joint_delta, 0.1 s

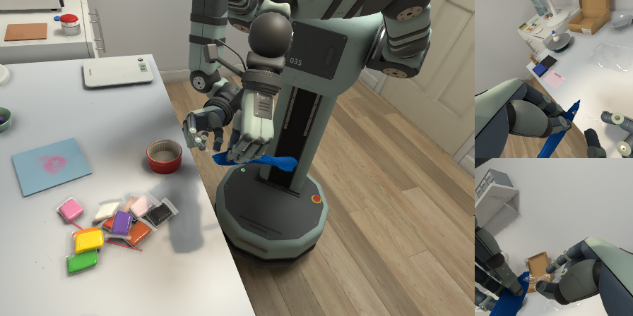R joints 129 0 6 121 -59 89 11, 574 -78 237, 77 64 -6, 63 -72 29, 6, tips 13 26 104, 13 53 105, 5 36 62, -8 34 55. L joints 133 -10 60 69 72 -15 28, 583 -28 246, 15 -26 -96, -80 -60 4, 0, tips 14 -30 106, 18 -40 105, 6 -39 104, -10 -37 101. Torso joints 610. Camera 950 95 623, -68 -21 -70, -40 91 11

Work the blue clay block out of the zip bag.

R492517522492505494477496t500504499i500497499m500500499r500500499 Lt502466483i497517491m499506496r500502499
